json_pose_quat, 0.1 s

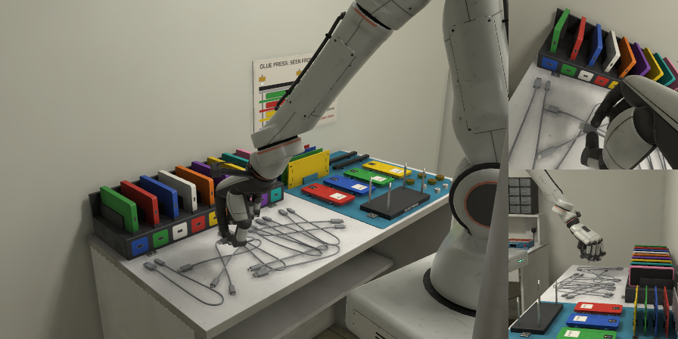R 506 222 65, -1 14 -99, 99 -16 -3, 1, tips 24 50 154, 26 82 157, 9 63 89, -14 61 79, -31 59 72. Base. Camera -317 684 572, 79 -51 -34, -55 -84 -2
{"arm": {"position": [0.506, 0.222, 0.065], "rotation": [0.056, -0.762, -0.644, -0.042], "gripper": 0.001, "thumb": [0.024, 0.050, 0.154], "index": [0.026, 0.082, 0.157], "middle": [0.009, 0.063, 0.089], "ring": [-0.014, 0.061, 0.079], "little": [-0.031, 0.059, 0.072]}, "base": [0.000, 0.000, 0.000]}

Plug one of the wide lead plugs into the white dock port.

{"arm": {"position": [0.519, 0.225, 0.064], "rotation": [0.048, -0.810, -0.583, -0.048], "gripper": 0.000, "thumb": [0.025, 0.058, 0.151], "index": [0.027, 0.074, 0.153], "middle": [0.009, 0.064, 0.089], "ring": [-0.014, 0.062, 0.079]}}
